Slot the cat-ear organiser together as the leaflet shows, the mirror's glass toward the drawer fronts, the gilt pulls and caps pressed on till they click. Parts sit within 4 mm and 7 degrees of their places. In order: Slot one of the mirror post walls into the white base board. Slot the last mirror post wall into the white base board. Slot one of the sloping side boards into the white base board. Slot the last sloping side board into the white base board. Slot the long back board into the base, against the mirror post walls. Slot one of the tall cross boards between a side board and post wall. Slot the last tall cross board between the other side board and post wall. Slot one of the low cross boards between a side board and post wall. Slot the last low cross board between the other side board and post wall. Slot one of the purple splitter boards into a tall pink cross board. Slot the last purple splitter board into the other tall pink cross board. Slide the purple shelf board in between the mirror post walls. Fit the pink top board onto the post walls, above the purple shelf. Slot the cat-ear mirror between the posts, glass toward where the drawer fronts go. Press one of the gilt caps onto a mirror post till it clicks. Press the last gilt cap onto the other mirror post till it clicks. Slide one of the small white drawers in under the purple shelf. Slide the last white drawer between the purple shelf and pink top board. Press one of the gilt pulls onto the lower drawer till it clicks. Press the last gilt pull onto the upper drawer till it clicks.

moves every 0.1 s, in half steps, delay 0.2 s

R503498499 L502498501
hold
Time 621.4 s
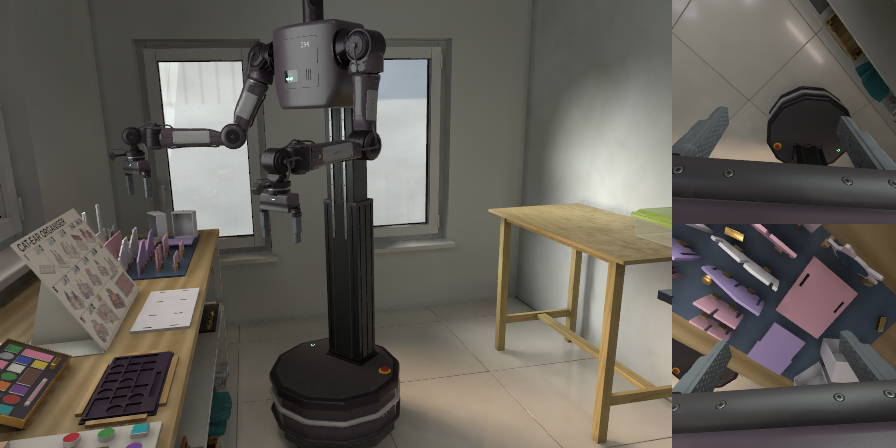C513 R315570700500600500422500563110e404517713 L459584579500600500422500563110e522525644

L503500499
R503496502
hold
Le491500491
hold
Le489498487
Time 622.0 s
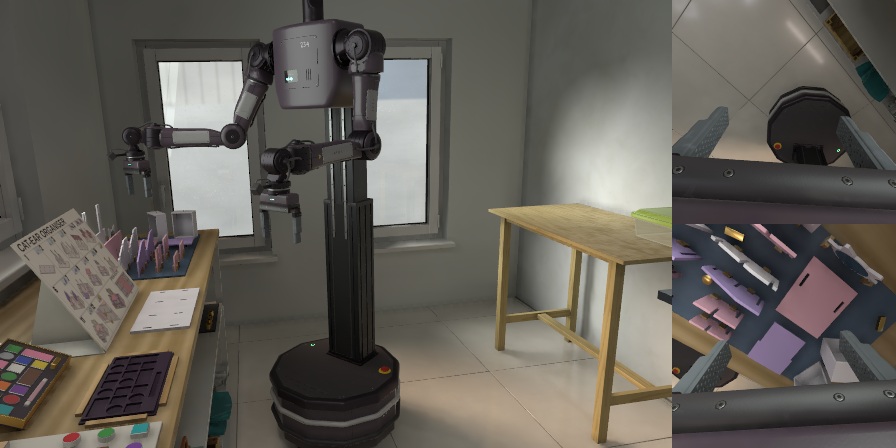C513 R315569700500600500422500563110e405518713 L459584579500600500422500563110e522525644

L514498508
L530498516499500502500
L551498528498500503500
L566498537495500504500
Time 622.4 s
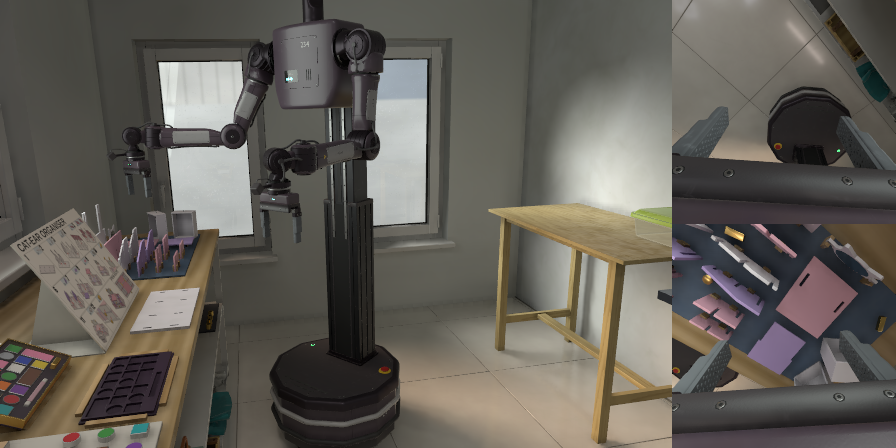C513 R315570700500600500422500563110e405517713 L461584580500600500422500563110e523525645

L577498543495500504500
L585498545496500503500
L587500541495498504500
L588500535495498504500
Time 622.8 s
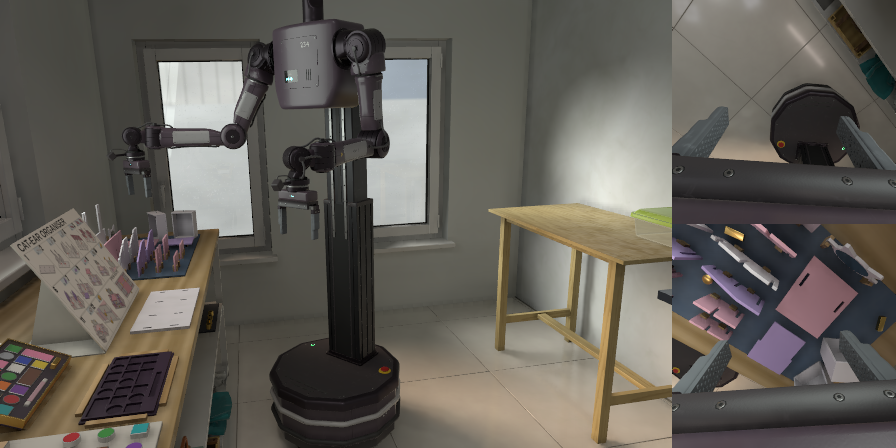C513 R315569701500600500422500563110e405517713 L475584588497600497422500563110e535523660

L591498525495496504500e540476556
L595498514494492503500e526474551
R503498499 L598498501494490503500e510478549
L596498492495488504500e490486538
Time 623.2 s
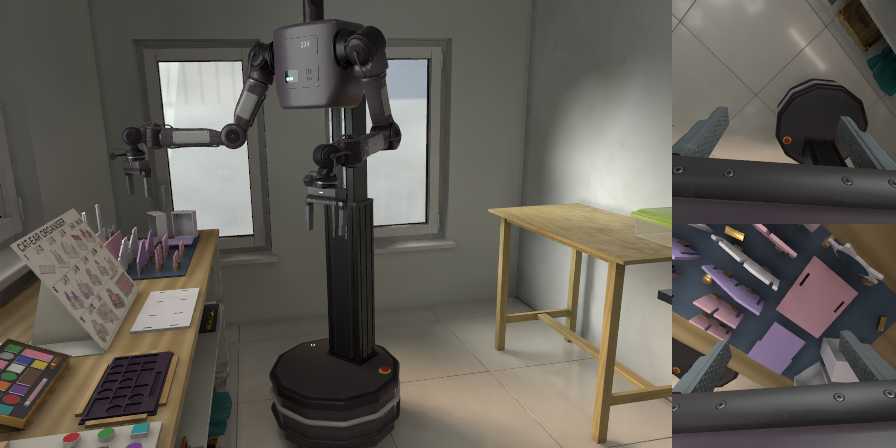C513 R315569701500600500422500563110e404517713 L495583595494600492420500561110e544518674

L593496485495486504500e475494525
L589498480495486502500
L573498483495490502500e492504498
L557498488496492503500e500506491
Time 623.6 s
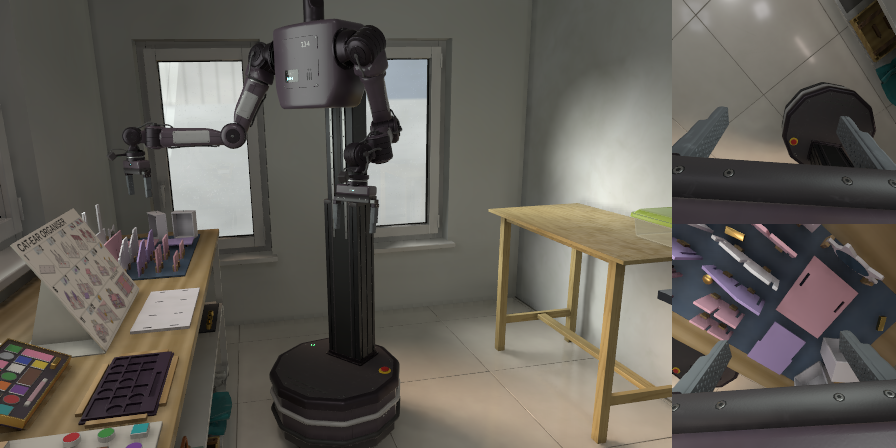C513 R315570700500600500422500563110e404517713 L515583593492599487415500553110e540515680

L536498493e502504492
L515500497500498500500
L505500498
hold
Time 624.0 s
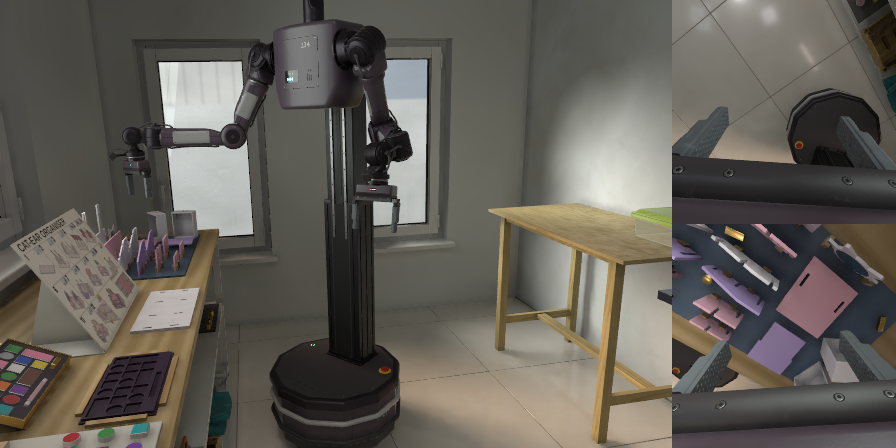C513 R315569700500600500422500563110e404517713 L525582590492598485413500549110e540516679

R502498501500500500483
R510506506500490500500
R522518514500476500460
R533530523500462500460
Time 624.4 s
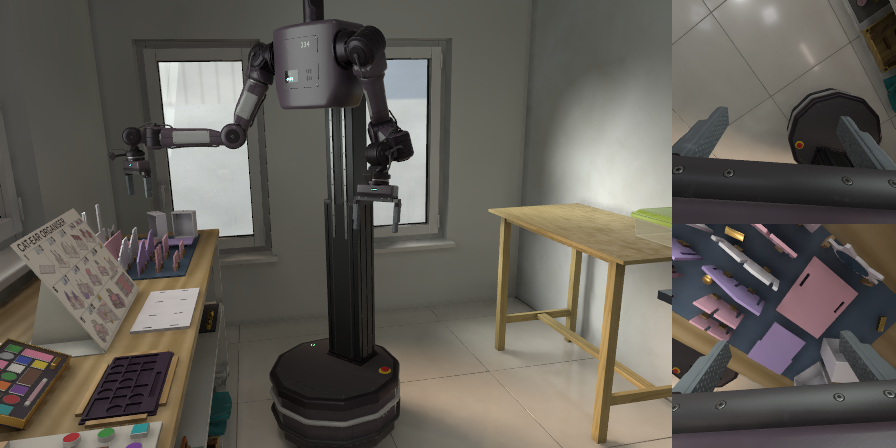C513 R315570700500600500422500562110e405518713 L525582590492599485412500548110e540516679

R540538527499450502460
R544542529499446502460
R545544530500444500460 L502500501
R538538526500450500460
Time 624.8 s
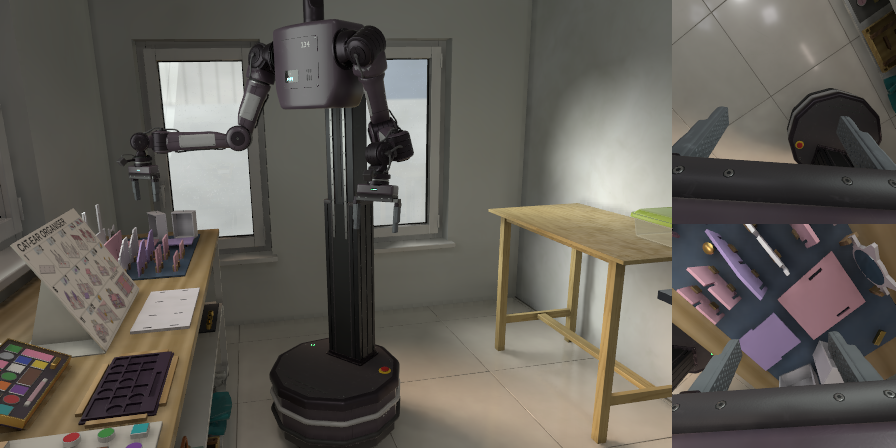C513 R322577705500600500406500534073e412521716 L525582590492599485412500548110e540516679

R532532520500460500460
R522518514500474500464
R510506508
R503500502
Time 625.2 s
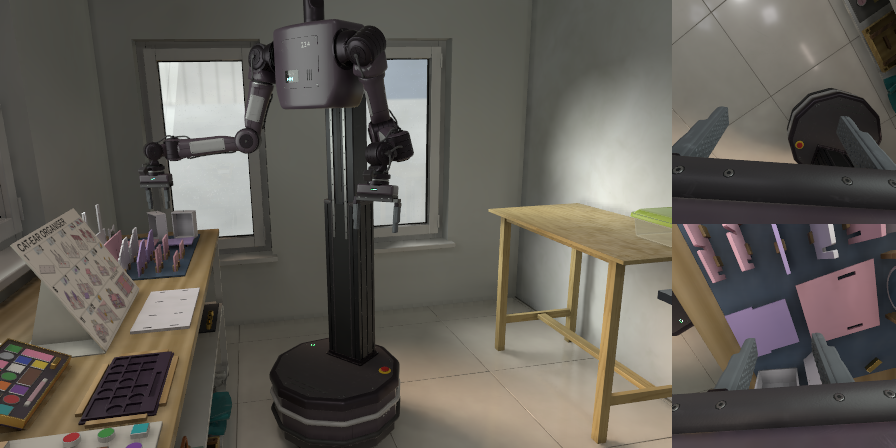C513 R329585711500600500400500501040e418523719 L525582590492599485412500548110e540516679

hold
hold
hold
hold
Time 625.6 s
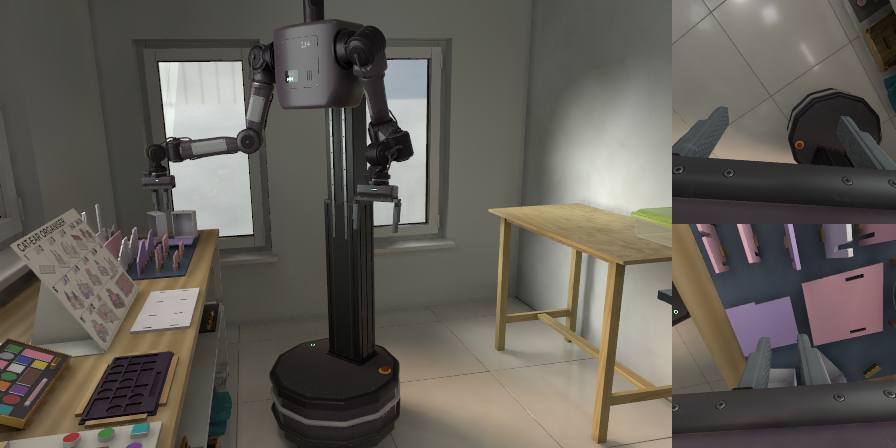C513 R330586711500600500400500499026e418523719 L525582590492599485412500548110e540516679

hold
R503496502
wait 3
B503501501
B510503504
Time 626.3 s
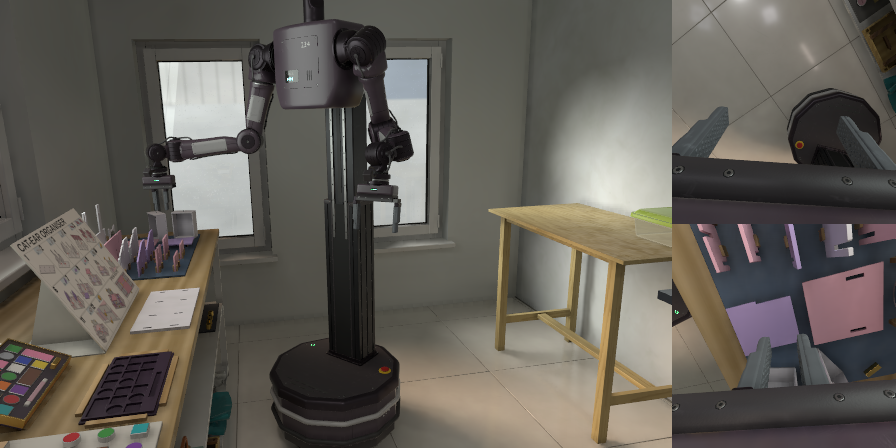C513 R330586711500600500400500499026e418523719 L525582590492599485412500548110e540516679

B520505508
B530508512
B539510515
B545512518
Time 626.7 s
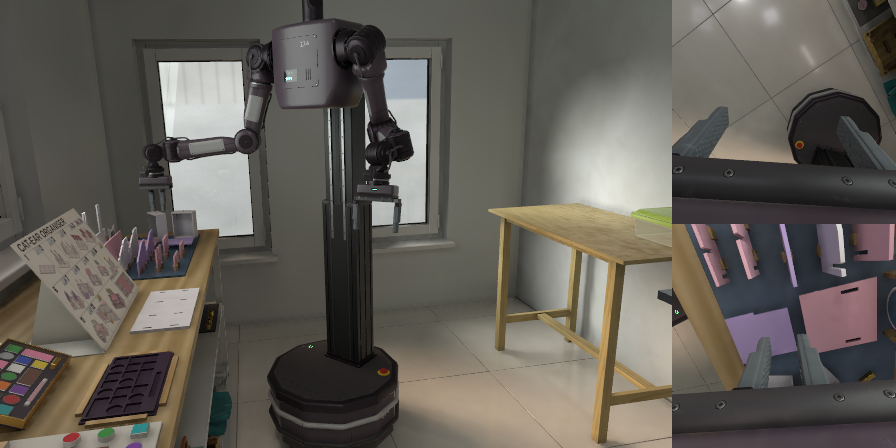C513 R327585701500600499400500497026e414523710 L525582584492598484411500546110e538516673

B549513520
B552514520
B552515520
B551514520
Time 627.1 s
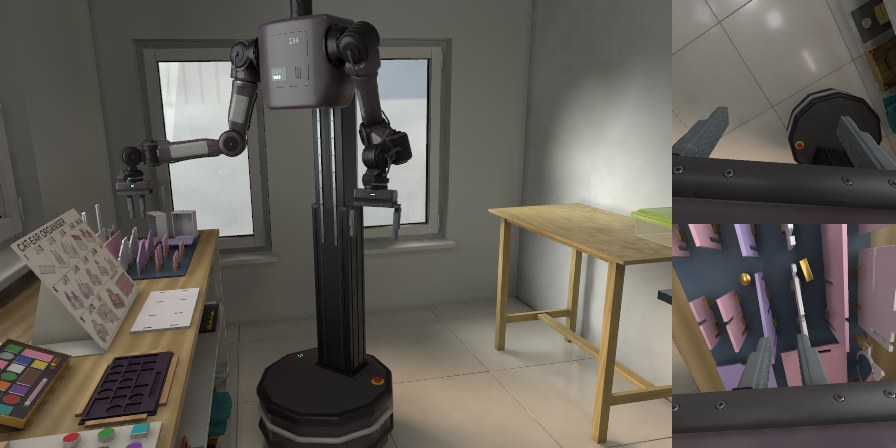C513 R318586670500600500400500491026e405523685 L522582565493599484409500541110e530516655

B547513519
B542511517
B535510514
B527507511
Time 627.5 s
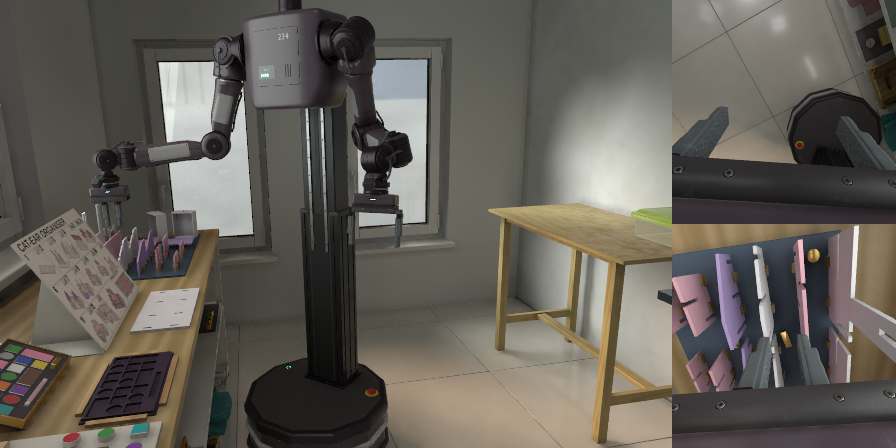C513 R311586640500600500401500485026e397523660 L521583547494599484407500536110e524516637

B517504507
B507502503
hold
hold
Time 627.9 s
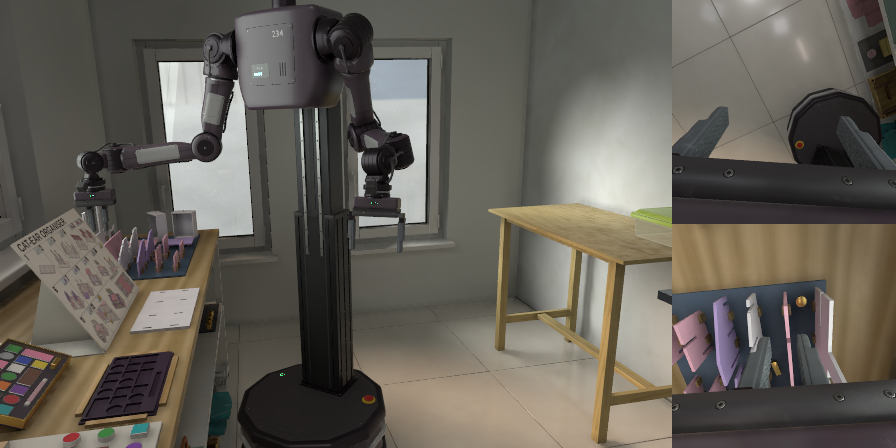C513 R309586627500600500402500483026e395523650 L521583539494599484406500534110e522516631

hold
hold
hold
hold
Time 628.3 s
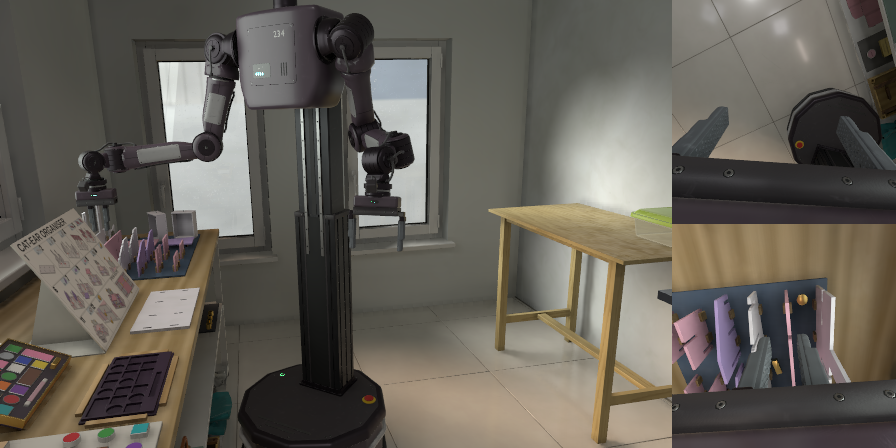C513 R309585629500600500402500483026e395523651 L522582541494599484406500534110e522516631

hold
hold
hold
E499501
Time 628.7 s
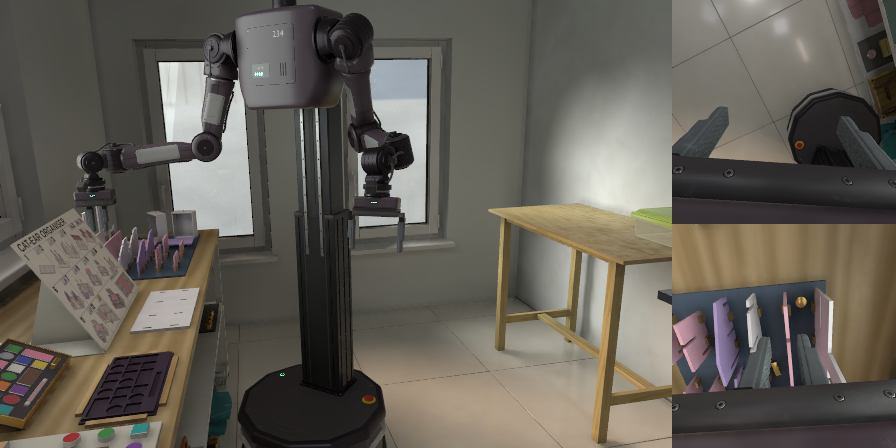C513 R309586628500600500402500483026e395523650 L521582540494599484406500534110e522516630

E484507
E455518
E421532
E395543
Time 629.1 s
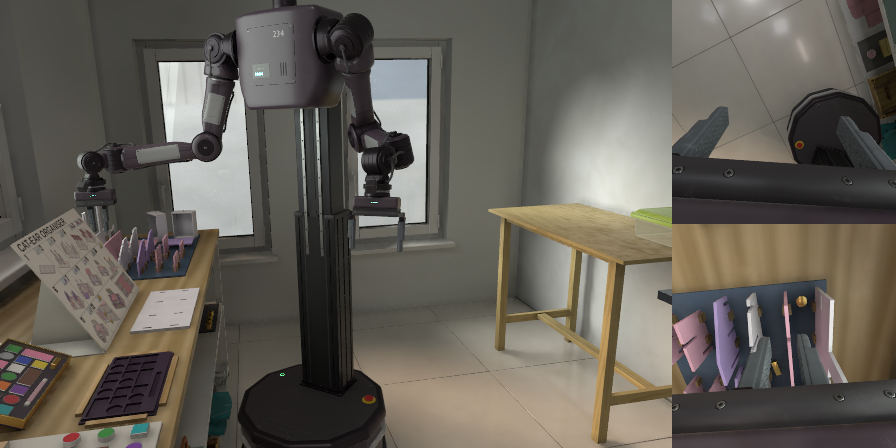C513 R309586628500600500402500483026e395523650 L521582540494599484406500534110e522516630

E384547
E392544
E419533
E453519
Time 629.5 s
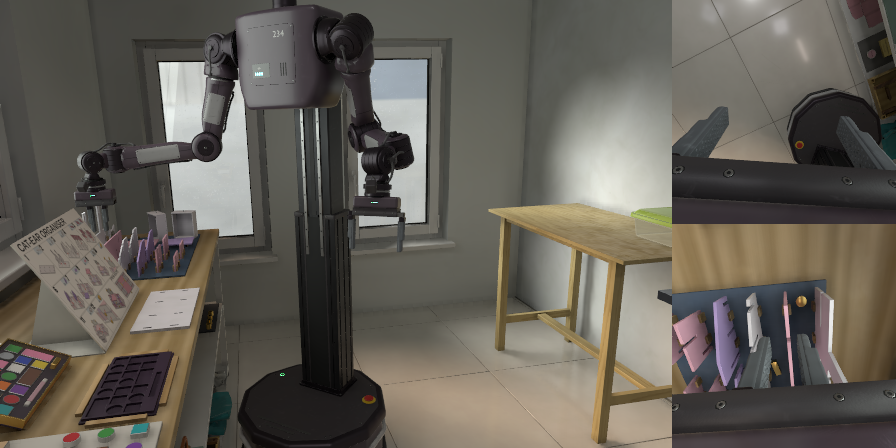C513 R309586628500600500402500483026e395523650 L521582540494599484406500534110e522516630

hold
hold
hold
hold
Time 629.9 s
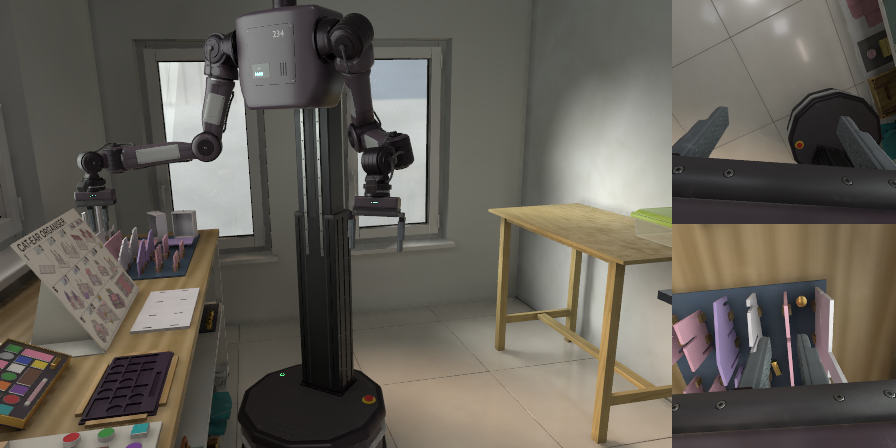C513 R309586628500600500402500483026e395523650 L521582540494599484406500534110e522516630

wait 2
R486506500
R468514499
R454522497
R448526495
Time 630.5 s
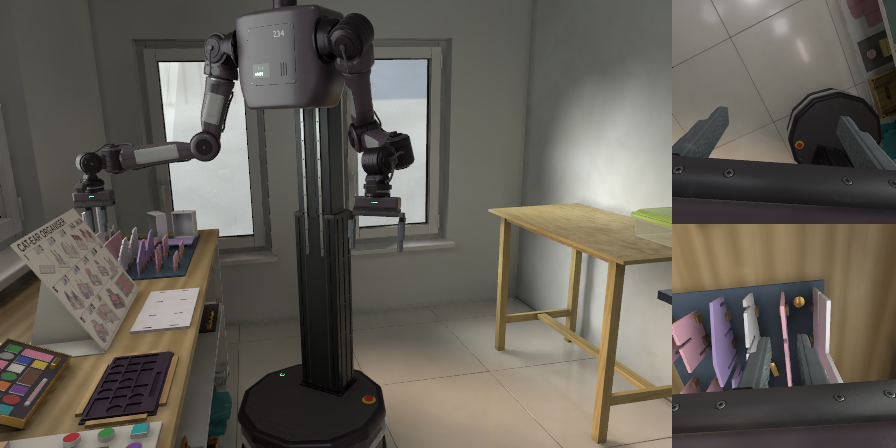C513 R306587628500600500402500483026e391521651 L522582540494599484406500534110e522516630

R456520497
R472512499
R486506500
R492502498
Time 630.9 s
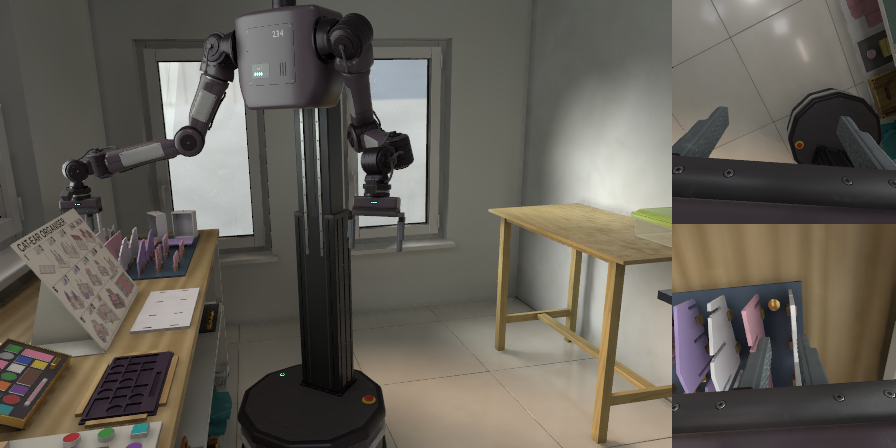C513 R296592627500600500402500483026e380517651 L521582540495599484406500534110e522516630

R496500500
hold
hold
hold
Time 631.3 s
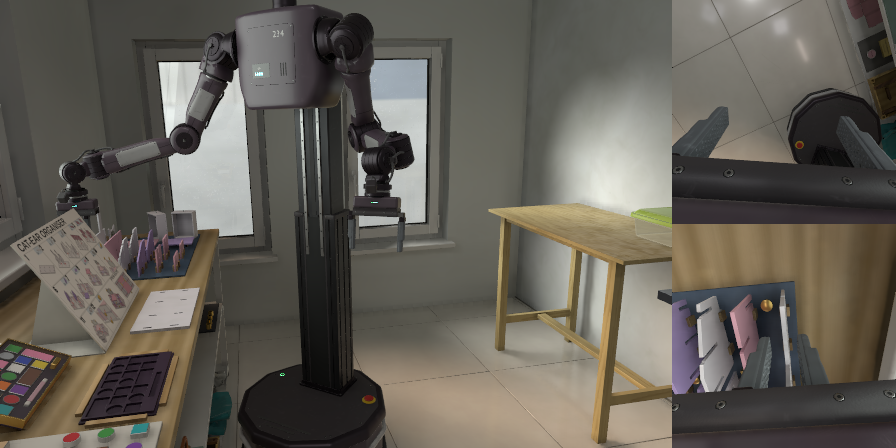C513 R294593627500600500402500483026e378516651 L521582540494599484406500534110e522516630

hold
hold
hold
R504498500
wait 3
R502510500
R500524502
R500530502
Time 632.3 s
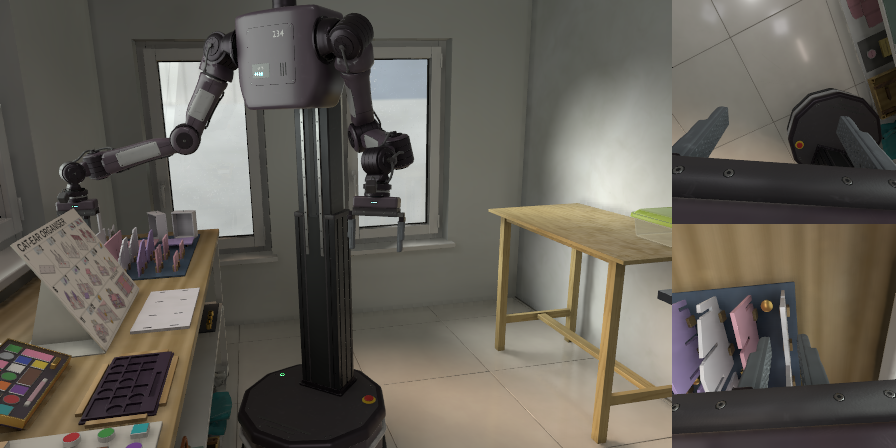C513 R295593627500600500402500483026e378516651 L521582540494599484406500534110e522516630

R500530500
R502528500
R504526502
R504514502
